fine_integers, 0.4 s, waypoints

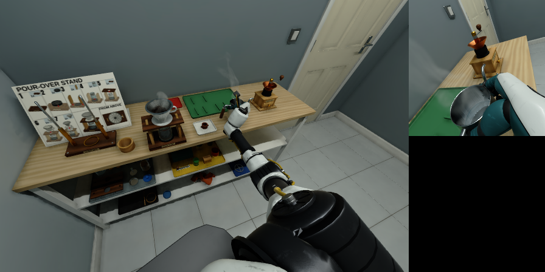R 581 -643 109, 85 -21 -48, -23 -97 2, 82, tips 11 -2 125, 20 96 127, 4 93 126, -13 93 122, -27 92 108. Base. Head -35 44. Camera 83 -53 630, 55 -41 -73, -57 -82 2
58082,-64266,10941,25717,-2816,15227,8177,1083,-235,12505,2007,9560,12716,390,9324,12553,-1298,9335,12187,-2727,9228,10808,0,0,0,-6059,7705

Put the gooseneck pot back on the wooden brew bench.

58040,-64537,10752,25713,-2989,15151,6681,1501,3460,12516,1994,8150,12918,388,8210,12469,-1260,8902,12221,-2817,9356,10758,0,3,3,-6037,7711
